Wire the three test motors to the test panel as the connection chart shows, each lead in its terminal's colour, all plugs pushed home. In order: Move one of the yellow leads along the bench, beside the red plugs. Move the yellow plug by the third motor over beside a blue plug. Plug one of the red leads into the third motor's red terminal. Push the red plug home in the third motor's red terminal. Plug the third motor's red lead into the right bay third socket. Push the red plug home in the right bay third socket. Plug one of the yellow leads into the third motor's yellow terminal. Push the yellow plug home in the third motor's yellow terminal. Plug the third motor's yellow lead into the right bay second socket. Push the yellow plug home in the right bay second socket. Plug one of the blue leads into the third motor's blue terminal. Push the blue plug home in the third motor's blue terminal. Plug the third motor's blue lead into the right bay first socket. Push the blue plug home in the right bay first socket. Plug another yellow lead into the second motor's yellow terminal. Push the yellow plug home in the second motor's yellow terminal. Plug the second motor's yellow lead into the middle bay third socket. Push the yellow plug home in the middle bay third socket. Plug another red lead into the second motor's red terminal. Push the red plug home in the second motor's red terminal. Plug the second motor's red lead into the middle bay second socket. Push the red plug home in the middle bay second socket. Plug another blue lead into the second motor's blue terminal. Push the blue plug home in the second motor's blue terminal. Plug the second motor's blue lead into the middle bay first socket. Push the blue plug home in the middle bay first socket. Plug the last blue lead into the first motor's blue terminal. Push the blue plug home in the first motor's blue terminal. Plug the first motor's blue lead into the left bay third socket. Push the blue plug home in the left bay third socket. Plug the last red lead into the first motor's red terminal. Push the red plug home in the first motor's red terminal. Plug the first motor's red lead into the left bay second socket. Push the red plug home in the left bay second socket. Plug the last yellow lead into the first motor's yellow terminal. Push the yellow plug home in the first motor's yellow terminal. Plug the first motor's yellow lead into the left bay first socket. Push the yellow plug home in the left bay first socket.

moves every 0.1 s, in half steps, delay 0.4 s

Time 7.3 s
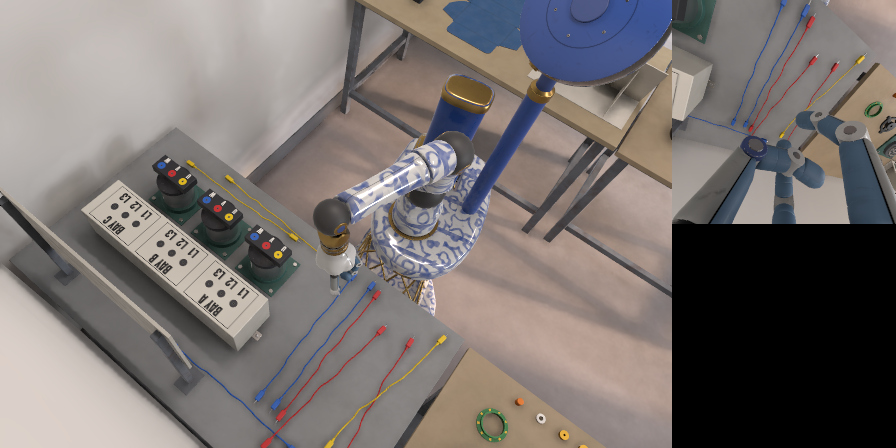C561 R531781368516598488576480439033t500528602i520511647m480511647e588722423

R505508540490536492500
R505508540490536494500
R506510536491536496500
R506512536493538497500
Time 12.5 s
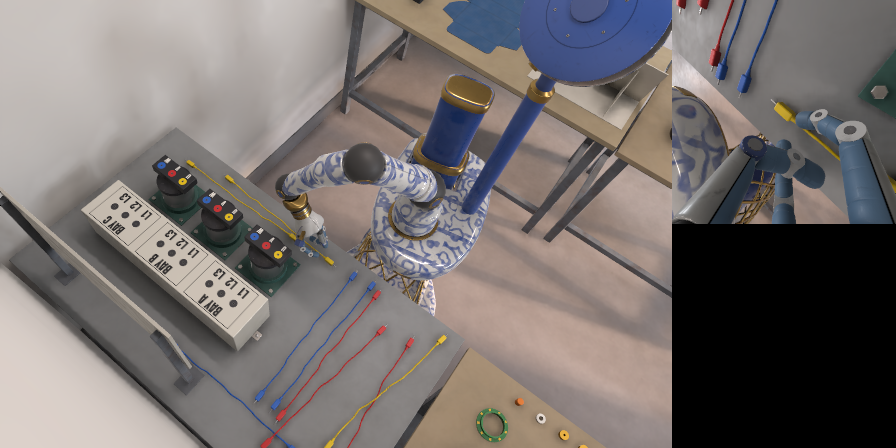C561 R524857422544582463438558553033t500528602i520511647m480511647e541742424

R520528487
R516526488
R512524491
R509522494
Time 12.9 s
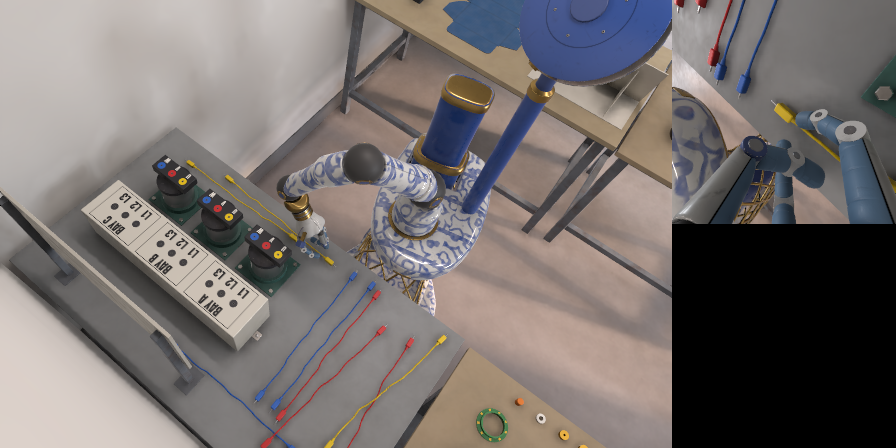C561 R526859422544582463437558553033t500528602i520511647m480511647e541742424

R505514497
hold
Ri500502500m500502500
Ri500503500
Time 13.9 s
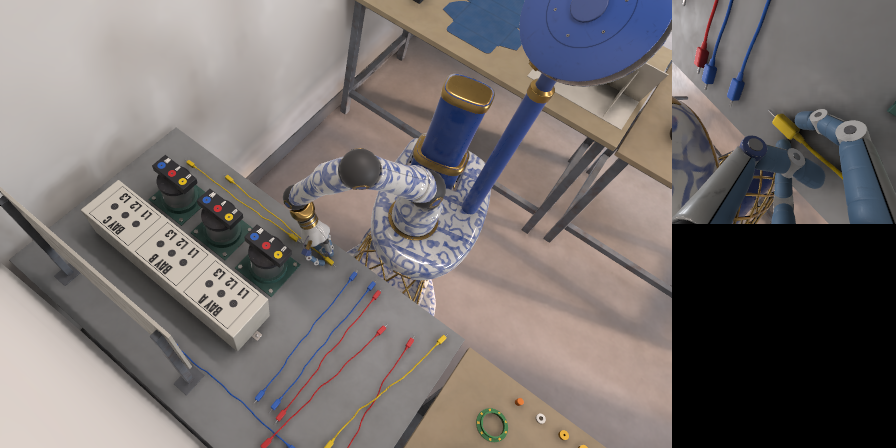C561 R529865419544582463437557553031t500528602i519510646m481510646e539745422

hold
hold
hold
hold
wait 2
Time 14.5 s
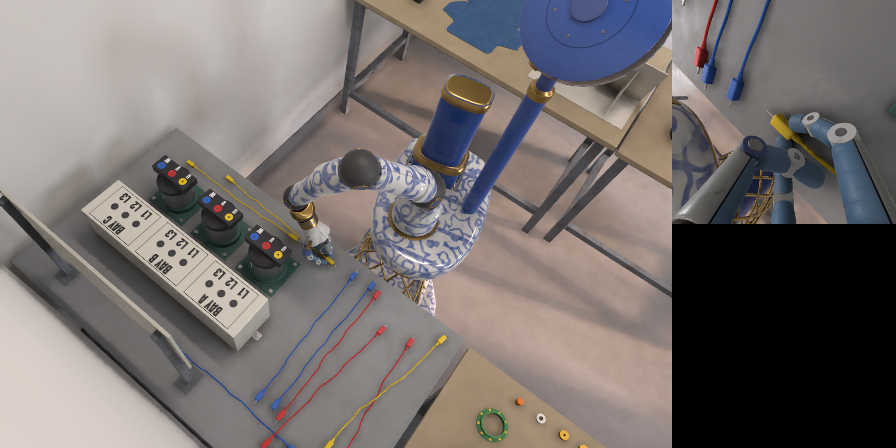C561 R529865419544582463437557553022t500528602i513507646m487507646e539745422

Ri485492491m515492491
hold
Ri486494492m514494492
Ri486498494m514498494
Ri487500494m513500494
Rt500500498
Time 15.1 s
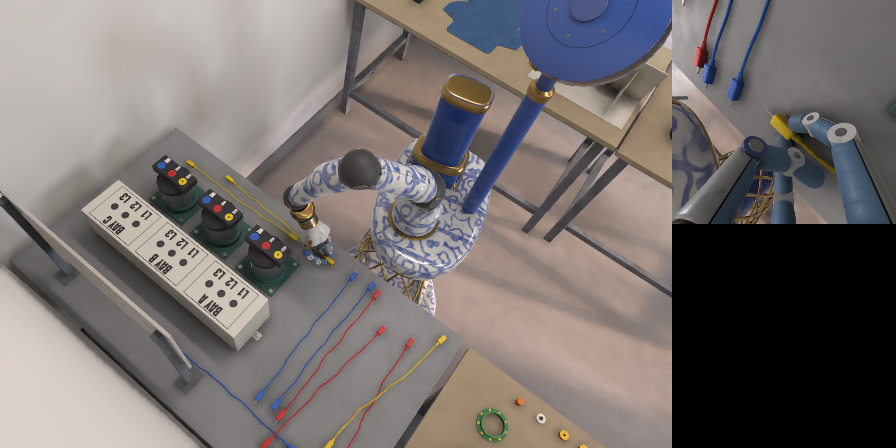C561 R529865419544582463437557553021t500528602i513506646m487506646e539745422

hold
hold
hold
R498486500
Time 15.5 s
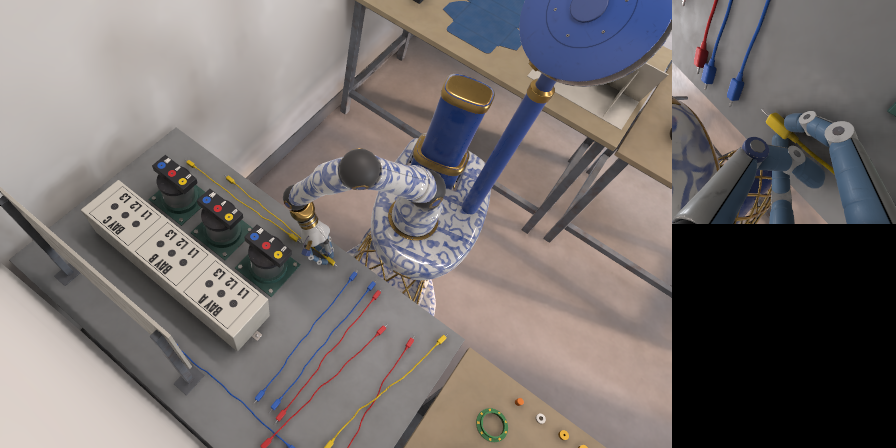C561 R529865419544582463437557553019t500528601i512502645m488502644e539745422

R497472503502500502500
R495460505503498503500
R495454505503494505500
R495450505503492505500
R495444505505490505500
R492430508506488507500
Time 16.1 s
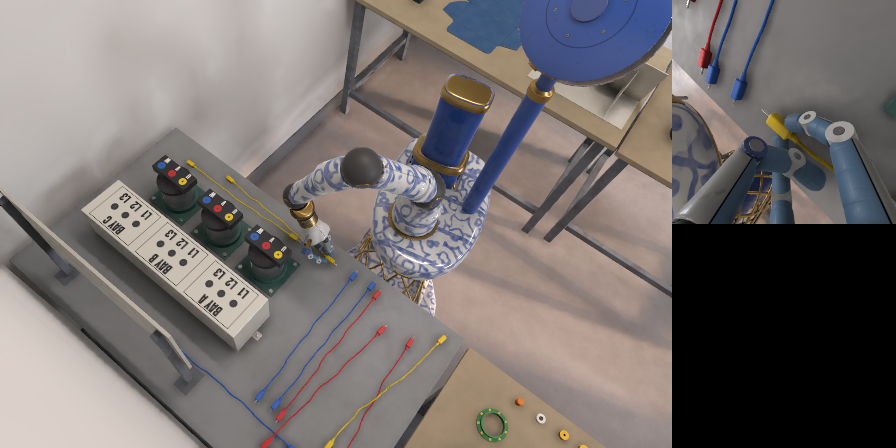C561 R529862420543583464436556553019t500528600i512503645m488503644e543741423

R492424510506488507500
R495448507
R498480502502496500500
hold
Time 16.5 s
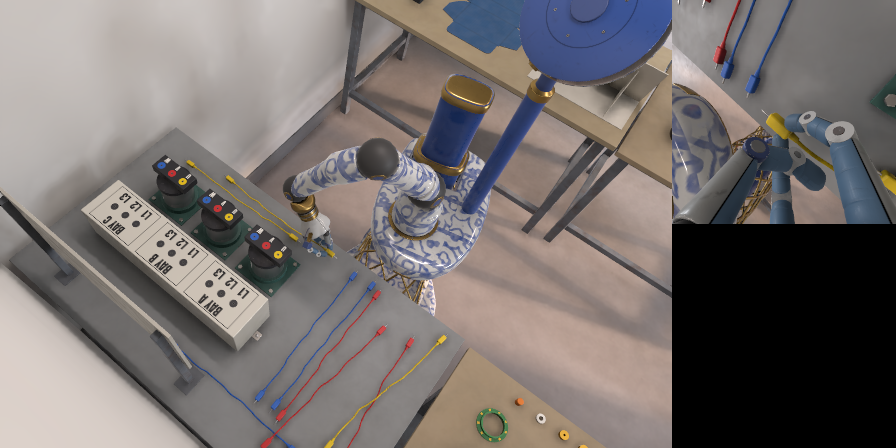C561 R528852421541585468432552551019t500528600i512503645m488503644e550735424

hold
hold
R495458503503494503500
R490414508506486509500
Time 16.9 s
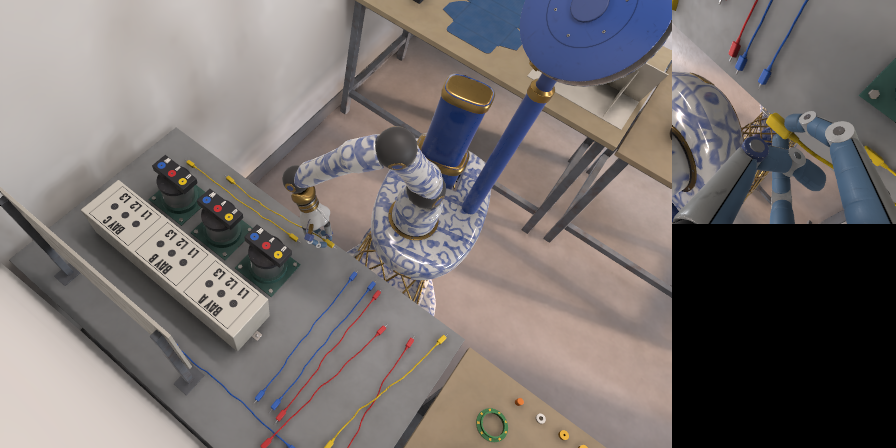C561 R527842422540588473427548548019t500528600i512503645m488503644e558730427

R491390514507480513500
R491388514507476513500
R490388512507476513500
R490392512507478513500
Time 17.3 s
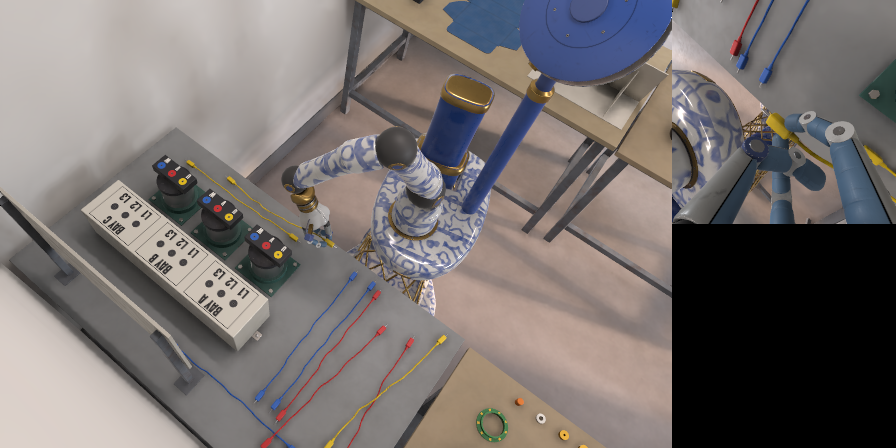C561 R526839423540588475426547548019t500528600i512503645m488503644e560728428

R494398510505480511500
R497408507504480509500
R499416504504482507500
R499422504504484507500
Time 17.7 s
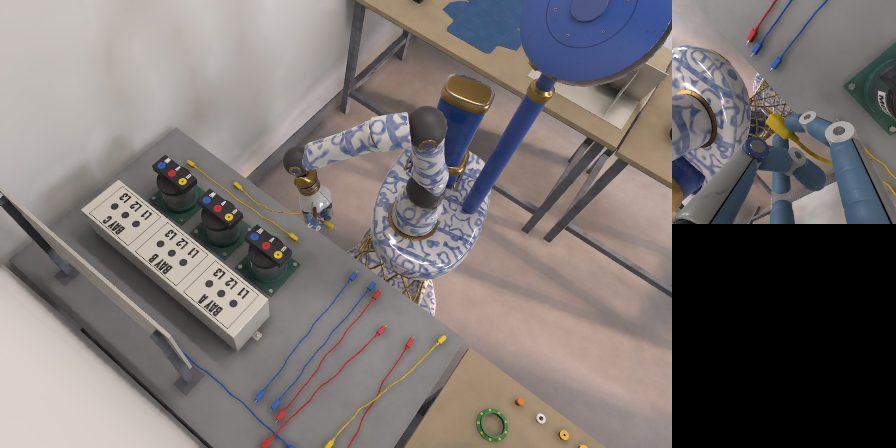C561 R524813426533593486414536536019t500528600i512503644m488503644e579720440

R498428502504484507500
R500432502502486508500
R504440499501488506500
R507448496501488504500
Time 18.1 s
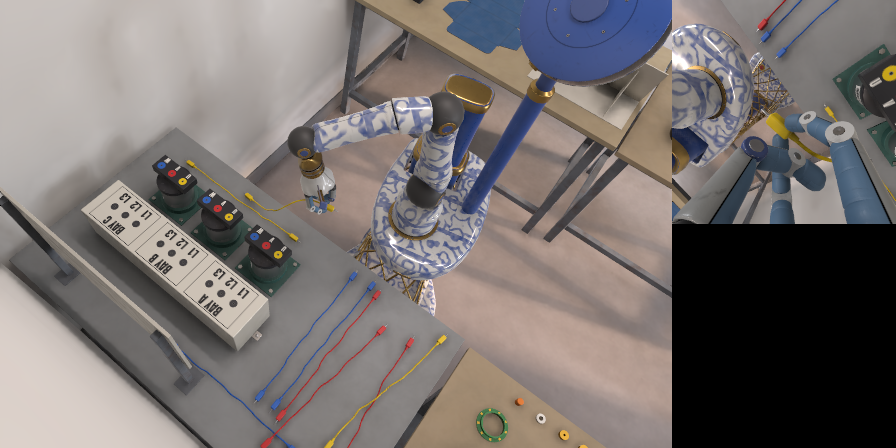C561 R523796428527596492408529526019t500528600i512503644m488503644e584719446

R513456487501490504500
R520462479501490506500
R531468473501490506500
R537472465501490506500
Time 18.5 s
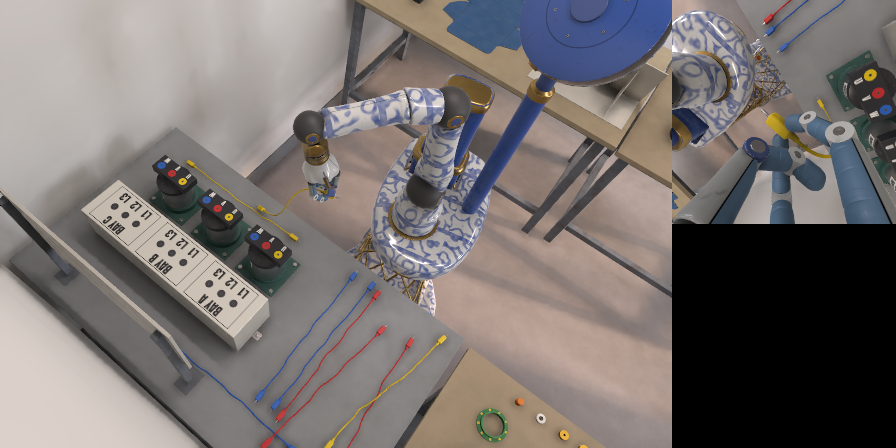C561 R523782428522597496404522517019t500528600i512503644m488503644e588718450

R541476462499490506500
R542476460499490506500
R547474455500488508500
R554474447500488508500
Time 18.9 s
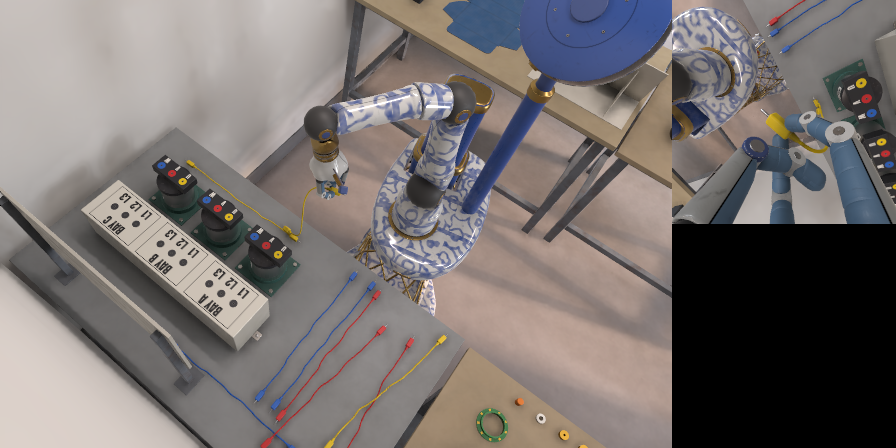C561 R527773425518598498402518509019t500528600i512503644m488503644e592718454

R564478438500486508500
R571482433498486509500
R575484430498486509500
R574484428498486509500
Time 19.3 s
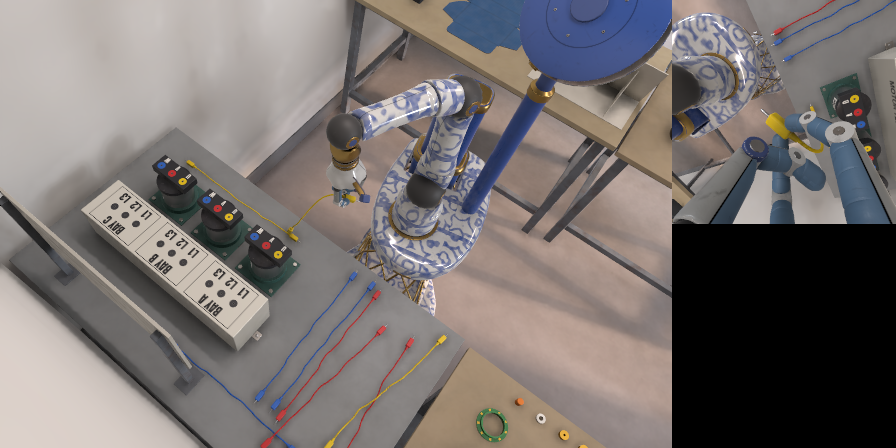C561 R536768416512599500401512502019t500528600i512503644m488503644e596719459

R571484425498486511500
R567486424496484511500
R563486422496484511500
R556488420496484511500
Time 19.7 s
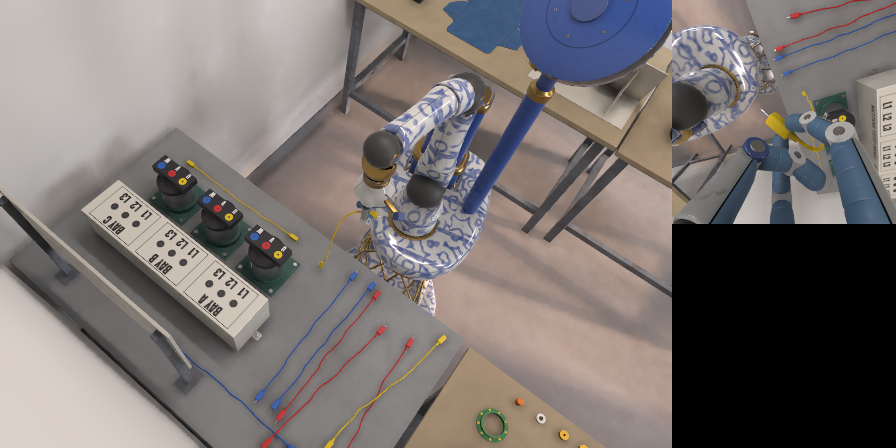C561 R553763401504600501401504490019t500528600i512503644m488503644e599719462

R548490424496484509500
R540492430496486509500
R532492433494486510500
R528492432494484510500
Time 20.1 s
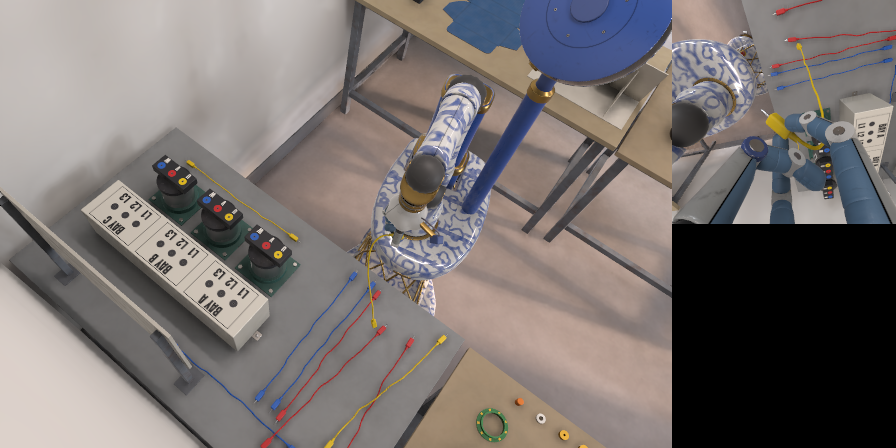C561 R565761387496600500402496480019t500528600i512503644m488503644e598719459

R521494430494484510500
R511496428494484512500
R499498424494484512500
R489498425494482512500
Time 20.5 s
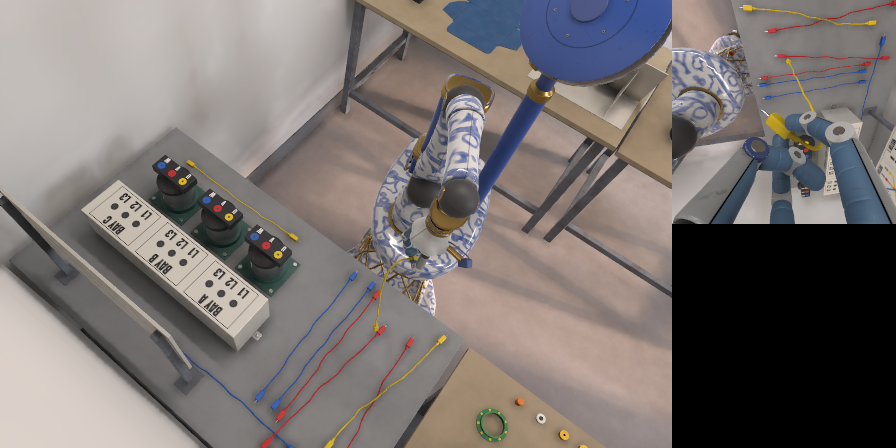C561 R574759371489599497405488470019t500528600i512503644m488503644e596718450

R478502427492482512500
R468504431492482512500
R458504433492484510500
R453504435492484510500
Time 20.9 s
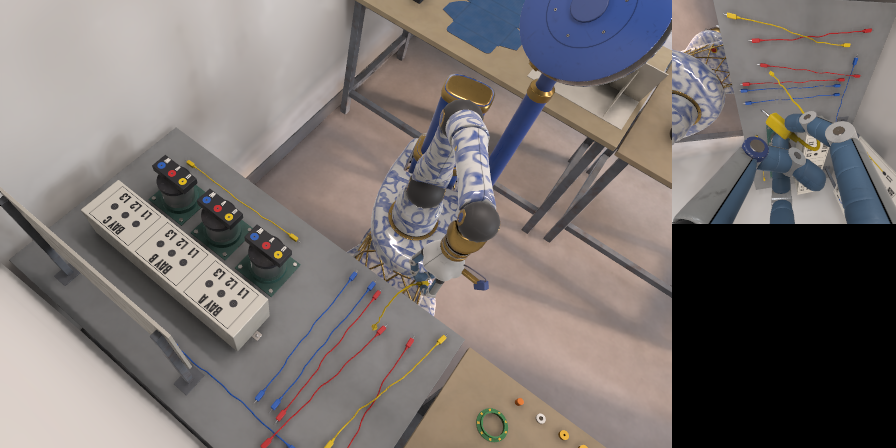C561 R576758354481598491411479459019t500528600i512503644m488503644e593719436

R449506438492484510500
R448508440492484510500
R440508435492484510500
R435508429490482512500
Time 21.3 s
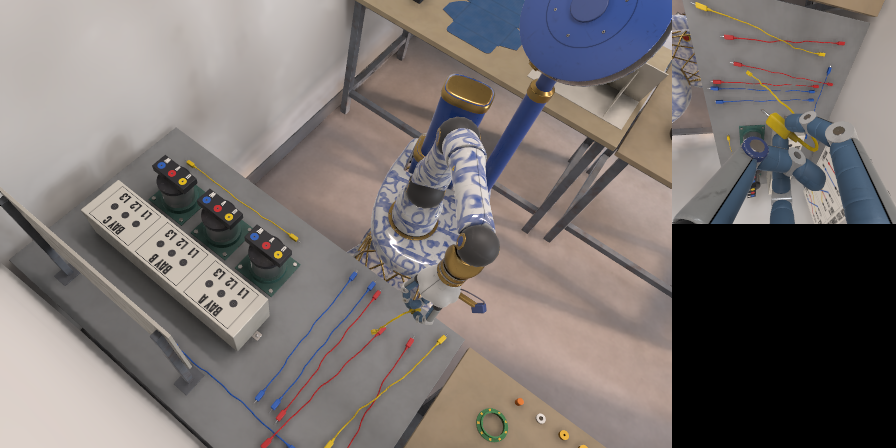C561 R569758339475596484419471449019t500528600i512503644m488503644e590721425

R432508425489480513500
R432508425488480511500
R430508425488480511500
R432514427490482510500
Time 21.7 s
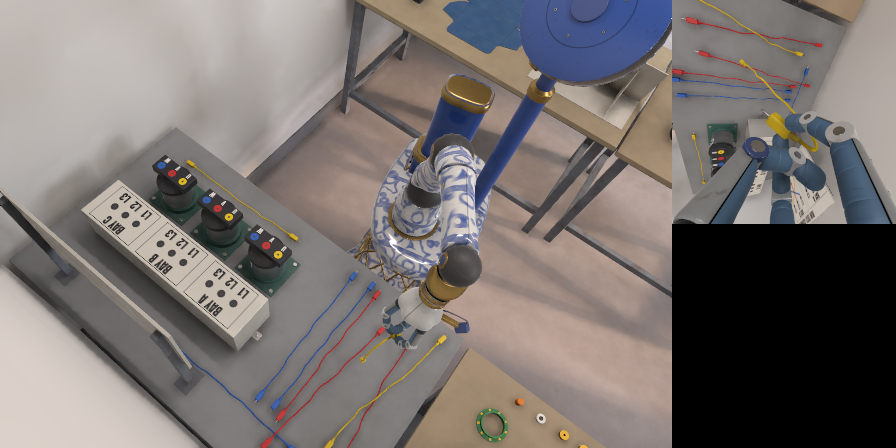C561 R557760325471593477428463442019t500528600i512503644m488503644e586725415

R447532444493482506500
R466552467498484500500
R497566505507490494500
R524574536514496489500
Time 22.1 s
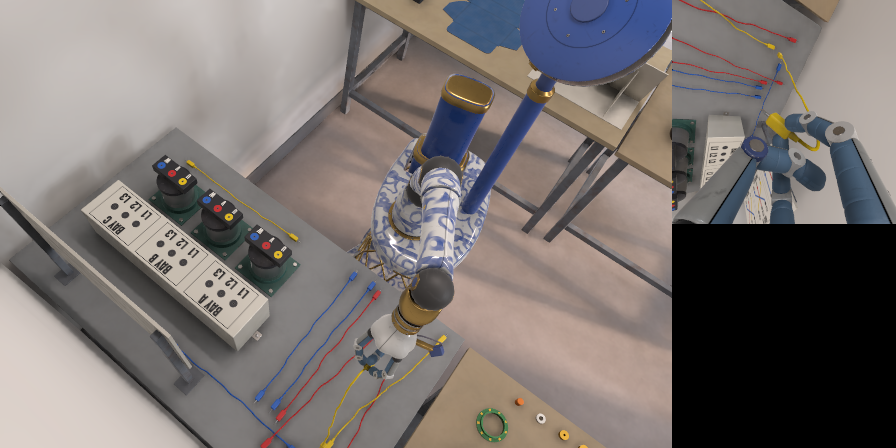C561 R543762309469589466440454435019t500528600i512503644m488503644e579732404

R538574553515498486500
R539574555517500486500
R538576553519500485500
R538576553519500485500
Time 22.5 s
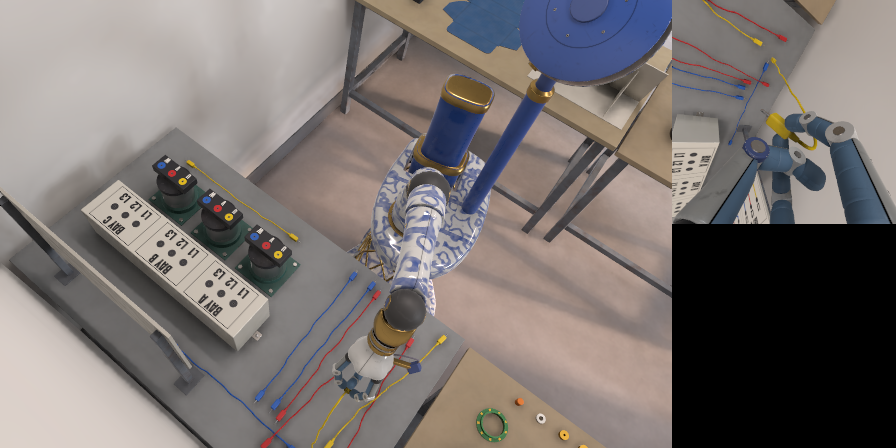C561 R538772303472589464445455430019t500528600i512503644m488503644e576734402

R540576552519500485500
R540576552519500485500
R540576550519500483500
R538576551521500483500
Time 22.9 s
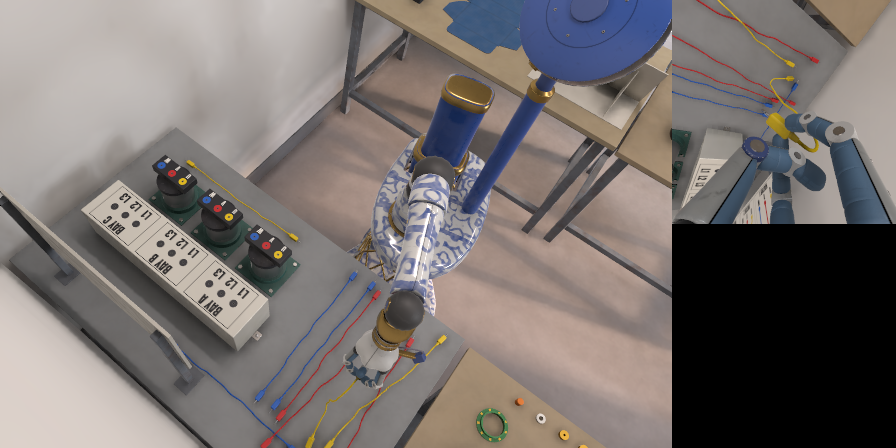C561 R546788315481595475442469425019t500528600i512503644m488503644e578730409

R538576549521500485500
R538576549521500485500
R538574549521500483500
R535572547521500483500
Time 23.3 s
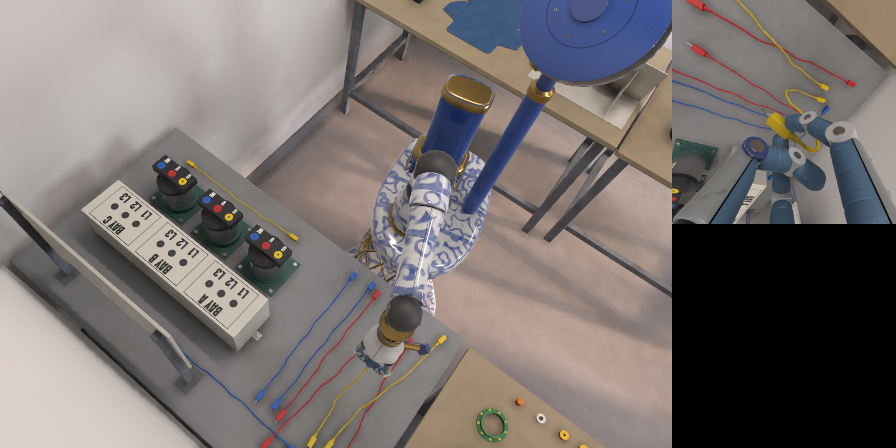C561 R555805326491599488440485422019t500528600i512503644m488503644e579728412

R535572545523500483500
R535572545523500483500
R535572545523500483500
R532572544523500483500
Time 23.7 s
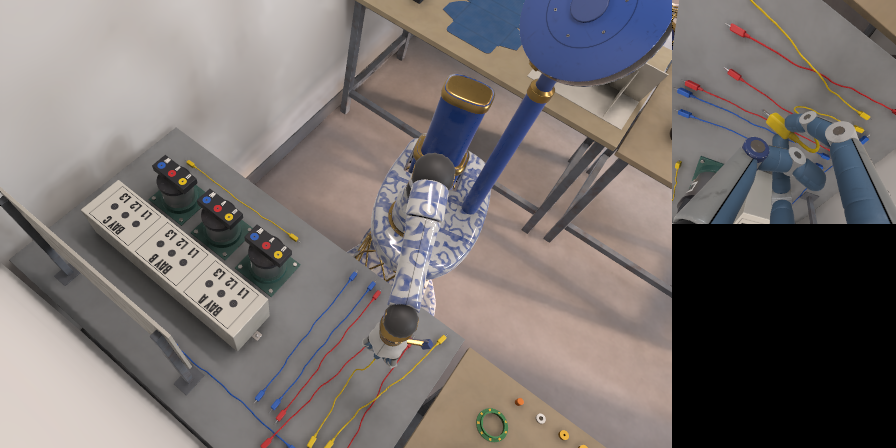C561 R564823338504600504439506421019t500528600i512503644m488503644e577730409

R532572544523500483500
R532572544521500483500
R534568544519502483500
R532562542517502486500
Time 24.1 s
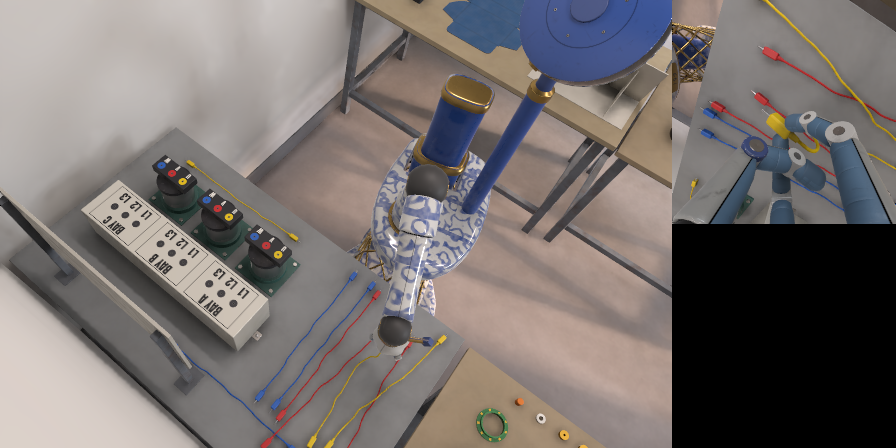C561 R572838348516597521441526423019t500528600i512503644m488503644e574735402

R529552539512500491500
R526542535509500494500
R523534532505500495500
R521530530503500497500
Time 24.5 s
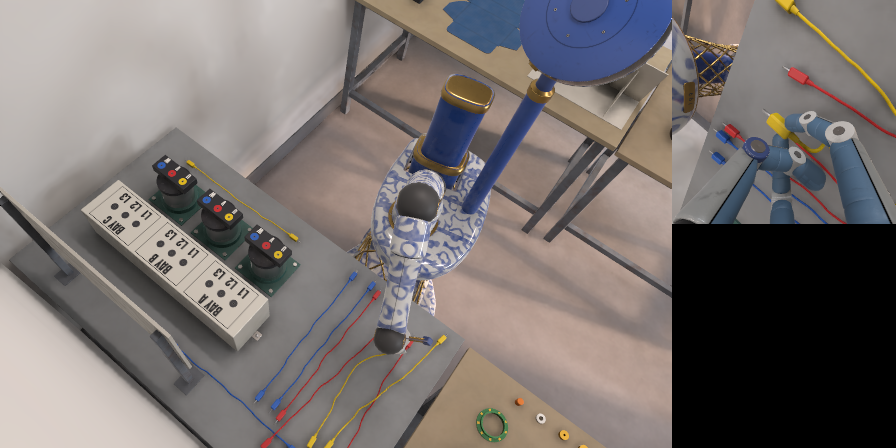C561 R579851357526591533445542428019t500528600i512503644m488503644e570741396

R521528528503500497500
R520524524
R512514516
hold
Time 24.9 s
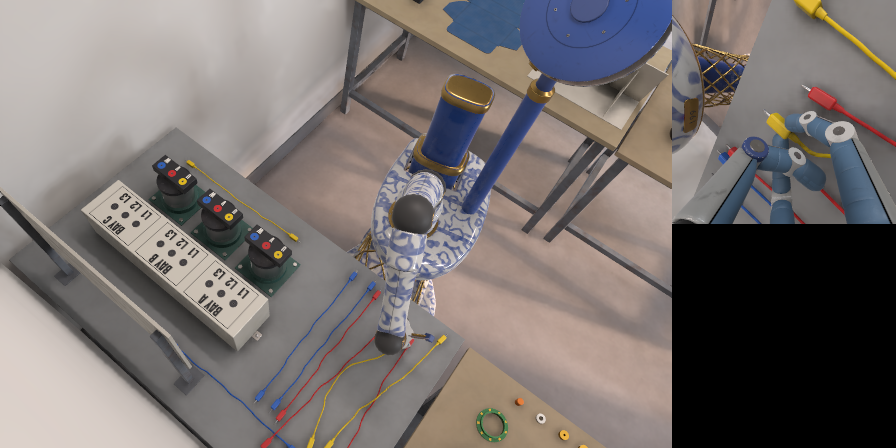C561 R585861364531586540447550432019t500528600i512503644m488503644e569745392

hold
hold
hold
Rt500500499i506504499m494504499
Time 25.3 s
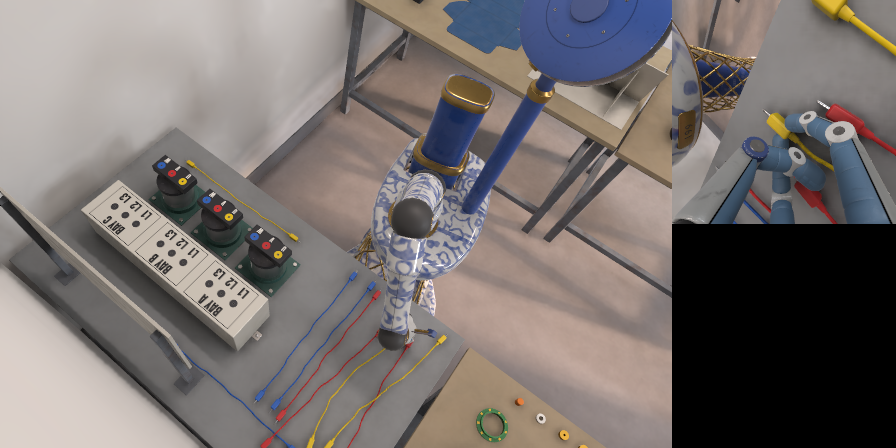C561 R588866369532585541448552433019t500528600i512503644m488503644e569746391

Ri507504499m493504499
Rt500500501i507504499m493504499
Ri508505500m492505500
Rt500500502i506504501m495504501
Rt500500502i502503502m498502502
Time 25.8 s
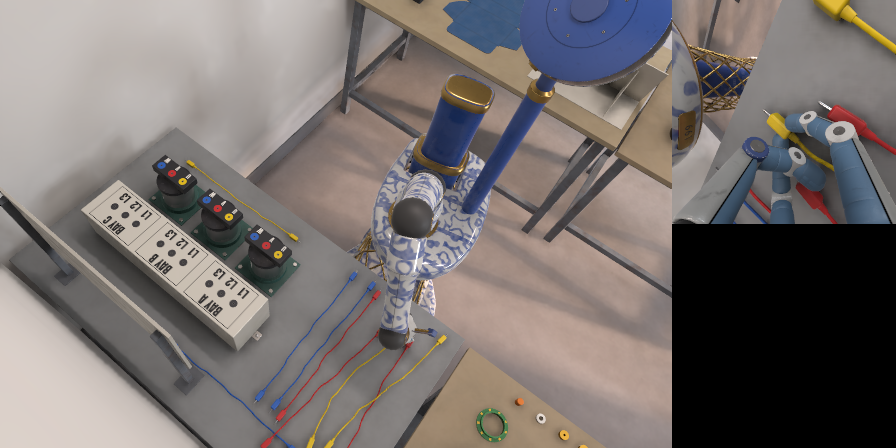C561 R588866369532585541448552432020t500528600i513503644m487503644e569746391

Rm501501502
hold
Ri497501501m502501501
Ri496501502m502502501
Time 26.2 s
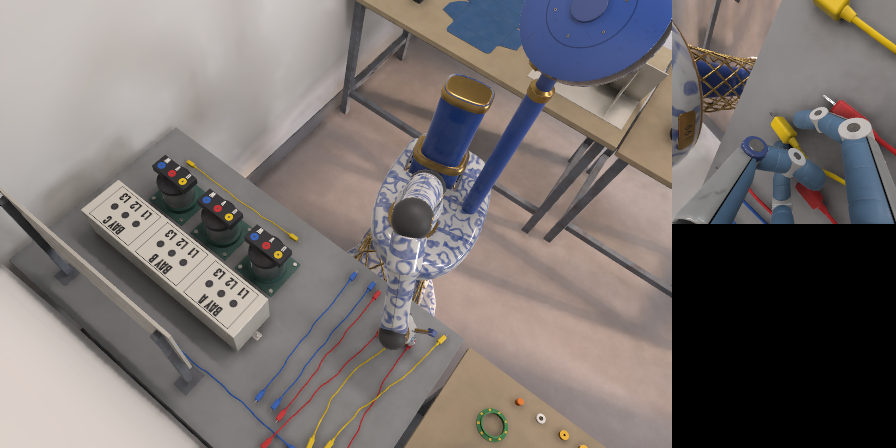C561 R588866369532585541448552432033t500528601i522508643m479509643e569746391

Ri496502502m503503502
Rm502504502
R500498500i499504501
R497478495i501505500m500505500
R490452494502498500500
